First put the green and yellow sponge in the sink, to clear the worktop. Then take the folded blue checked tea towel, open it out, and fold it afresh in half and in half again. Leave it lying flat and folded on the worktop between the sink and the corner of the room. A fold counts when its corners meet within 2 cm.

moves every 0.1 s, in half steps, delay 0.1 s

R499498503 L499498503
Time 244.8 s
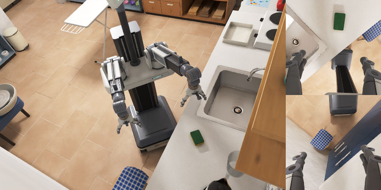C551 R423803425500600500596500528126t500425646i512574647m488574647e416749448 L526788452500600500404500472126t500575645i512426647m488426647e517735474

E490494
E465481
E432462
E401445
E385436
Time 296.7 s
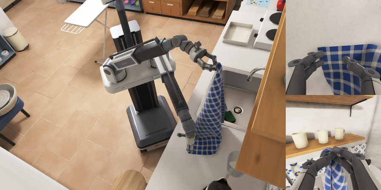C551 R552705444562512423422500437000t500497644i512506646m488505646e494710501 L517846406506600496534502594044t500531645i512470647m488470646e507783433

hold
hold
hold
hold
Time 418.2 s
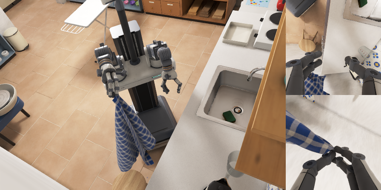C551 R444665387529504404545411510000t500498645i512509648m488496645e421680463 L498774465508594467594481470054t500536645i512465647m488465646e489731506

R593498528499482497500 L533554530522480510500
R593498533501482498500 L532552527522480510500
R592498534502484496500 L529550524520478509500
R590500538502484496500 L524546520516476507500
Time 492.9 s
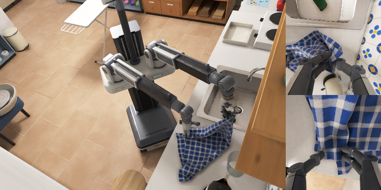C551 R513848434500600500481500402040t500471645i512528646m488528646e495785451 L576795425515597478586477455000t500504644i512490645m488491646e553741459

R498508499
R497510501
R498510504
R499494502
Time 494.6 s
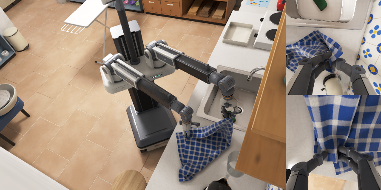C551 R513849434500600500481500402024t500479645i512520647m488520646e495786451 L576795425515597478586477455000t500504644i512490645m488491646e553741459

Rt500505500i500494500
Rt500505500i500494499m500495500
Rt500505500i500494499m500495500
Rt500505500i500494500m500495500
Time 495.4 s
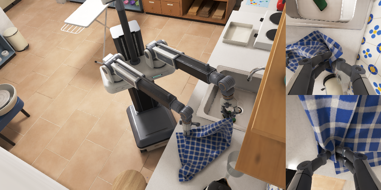C551 R513849434500600500481500402007t500487647i512510648m488512647e495786451 L576795425515597478586477455000t500504644i512490645m488491646e553741459

Rt500502499i500492499m500493499
Rt500501499i500492499m500492499
Ri500496499m500492499
Rm500492499
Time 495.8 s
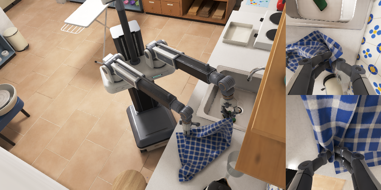C551 R513848434500600500481500402004t500486647i512507648m488508648e495786451 L576795425515597478586477455000t500504644i512490645m488491646e553741459

Rt500514494i500489495m500490495
Rt500525488i500480490m500482490
Rt500534479i500473484m500475484
Rt500533480m500475485
hold
R497498501i500474485
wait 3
R499496502
hold
hold
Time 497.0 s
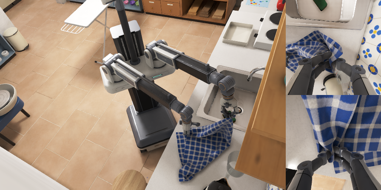C551 R513848434500600500481500402002t500487646i512505647m488506648e495785451 L576795425515597478586477455000t500504644i512490645m488491646e553741459

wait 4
R495484502503500499500 L497484501498500499500
R494470504505502498500 L497472501495500498500
R493452506512506497500 L496454500494500495500
R493442510517506497500 L496444500492500494500
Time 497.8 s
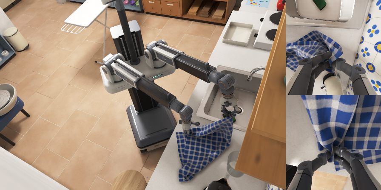C551 R513843434501600504479504402002t500487646i512505647m488506648e494781449 L576790425516596476586474455000t500504644i512490645m488491646e552738460

R491440516520508496500 L494436495490500493500
R491444520520508494500 L492436494490500493500
R490450522520508494500 L489438495490500493500
R493456521520506494500 L491444496491500496500
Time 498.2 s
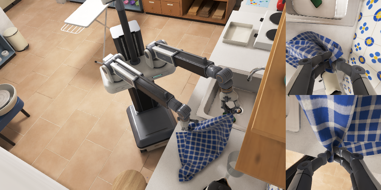C551 R512833437505599516475517405002t500487646i512505647m488506647e491774446 L575779423520593470584468457000t500504644i512490645m488491646e549731461

R494464517517504497500 L493454497493500497500
R495474511512504497500 L495468498495500498500
R497484507 L496482500
hold
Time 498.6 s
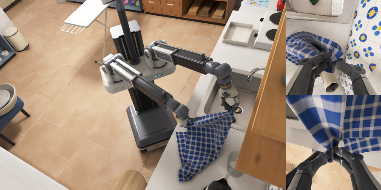C551 R511827440508596526472527408002t500487646i512505647m488506647e489770443 L574772422522591466584464458000t500504644i512490645m488491646e547724463

hold
hold
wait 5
R483482499497496501500 L489488506
R467466496494492499500 L480480511502500501500
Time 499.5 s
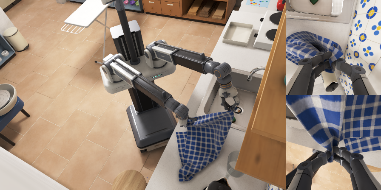C551 R511827441508596526472527408002t500487646i512505647m488506647e488768443 L574771422522591466584464458000t500504644i512490645m488491646e547723463

R447444492489488500500 L466470518504502502500
R434432490485484500500 L458466521505502504500
R426424489482482501500 L454462523505500504500
R426422489482480501500 L456460524505500504500
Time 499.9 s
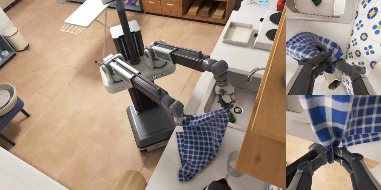C551 R502817439506598519480520404002t500487646i512505647m488506647e481760445 L568767425520592468584467457000t500504644i512490645m488491646e543719465

R426422489482480501500 L455460522503500503500
R427424487482480501500 L455462522503500503500
R426424489485482500500 L454462523505500504500
R426424489485482500500 L456462524505500504500
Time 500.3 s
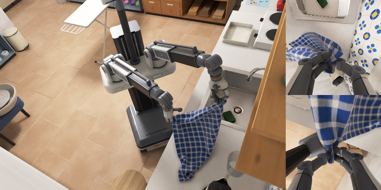C551 R485800435504600506495506400001t500487646i512505647m488507648e465744451 L558759430518594470585470456000t500504644i512490645m488491646e535711468

R425424486482480501500 L453462521505500504500
R427426483482480501500 L451464522504500506500
R426430474482480501500 L445466521498502504500
R427436463481480503500 L437466522493506501500
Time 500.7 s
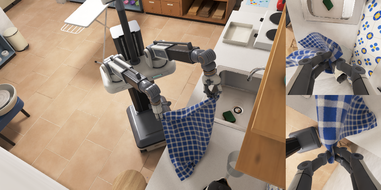C551 R470785431505600495509494401001t500488646i512505648m488507648e452732454 L549752434514595473586475455000t500504644i512490645m488491646e528705471

R429442453480478504500 L427468520487508499500
R430446445480476504500 L425468521484508497500
R431450443480476504500 L423472520484506497500
R432450441480478504500 L423472520484506497500
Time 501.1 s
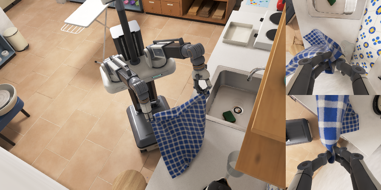C551 R456774420505598482525481405001t500488646i512505648m488507648e440723451 L534745437514592464583469454000t500503644i512490645m488491646e515703480

R432450441480478504500 L422472518484508497500
R430448440481478503500 L423472516484508497500
R429450442481478503500 L424474519484508497500
R432450441480478504500 L424474519484508497500
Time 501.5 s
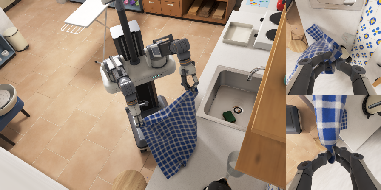C551 R444765409506596471538471412001t500488646i512505648m488507648e431718447 L520741440514588454580463453000t500503644i512490645m488491646e505702487

R437450439479478504500 L422474518481508498500
R444454438480478504500 L419474514478508499500
R455460438480480506500 L417476513472510503500
R468466440478482510500 L415476513467512505500
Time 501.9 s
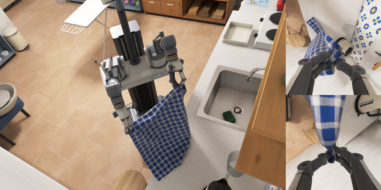C551 R429755393509591459553460425001t500488645i512505648m488507648e417711439 L502735443513579440577454455000t500503644i512490645m488491646e489704499

R477470439478484510500 L416478511463512505500
R479472438480484511500 L414478510463512505500
R478472437480484511500 L415478508462512507500
R479472438480484511500 L415480508462512507500
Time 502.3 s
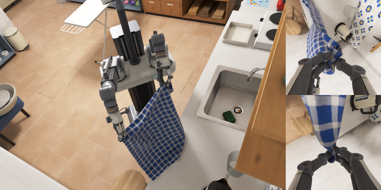C551 R425749382509585448563455437001t500488645i512505648m488507648e415709435 L486731444506564424575447461000t500503644i512490645m488491646e481709509

R482474442480484511500t500531482 L422482509464512506500
R483476449483486510500 L431482508469510506500
R487480461486490507500 L445486506476508505500
R491486472489494504500 L461490504481506503500
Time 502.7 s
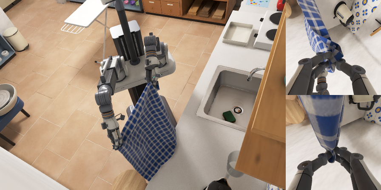C551 R421744369509578439573453450000t500489645i512505648m488507648e411708428 L470727445497544410575441469000t500503644i512490645m488491646e472718518

R496492485 L480494504488504501500
R497496497497498501500 L494496504
R499496502
hold
